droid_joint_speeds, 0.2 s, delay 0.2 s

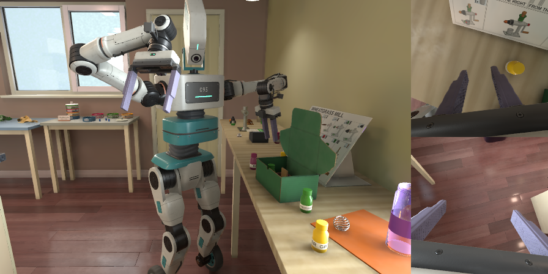R joints 147 63 -118 109 -89 110 -85, 425 -430 345, 25 -42 -87, -87 -50 0, 128. L joints 107 59 -103 133 90 -100 153, 336 290 132, 3 27 -96, 99 -16 -1, 46. Torso joints 383. Base. Camera 1063 -727 420, -76 61 -23, 63 78 0

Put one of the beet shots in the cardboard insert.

[0.00, 0.00, 0.00, 0.00, 0.00, 0.00, 0.00, 0.00, 0.02, 0.96, 0.04, 0.13, -0.21, -0.21, -0.53, 0.64, 0.000, 0.000, 0.000, 0.00]
